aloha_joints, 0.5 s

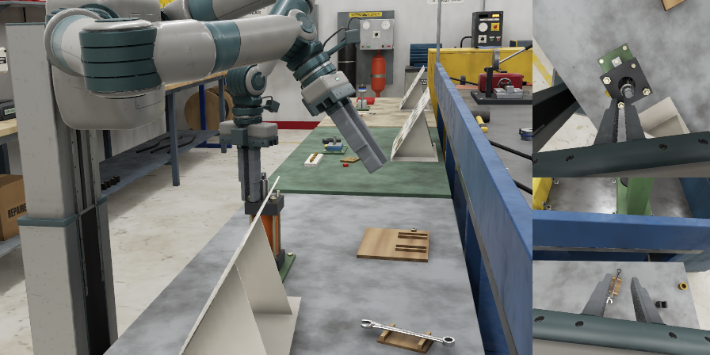R joints 85 60 -83 121 -125 83 73, 654 -342 332, 57 -10 -82, -18 -98 0, 38. L joints 113 -7 -128 124 -93 44 -168, 369 -53 188, 0 0 -100, 93 -38 0, 12. Torso joints 831. Base. Camera 676 -1420 561, -19 95 -23, 98 19 -3
[1.965, -0.118, -2.236, 2.168, -1.618, 0.771, -2.930, 0.09, 1.476, 1.040, -1.447, 2.118, -2.178, 1.442, 1.272, 0.30, 0.831, 0.000, 0.000, 0.000]

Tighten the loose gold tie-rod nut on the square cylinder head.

[1.966, -0.117, -2.236, 2.167, -1.615, 0.772, -2.938, 0.21, 1.476, 1.041, -1.447, 2.118, -2.179, 1.441, 1.271, 0.30, 0.831, 0.000, 0.000, 0.000]
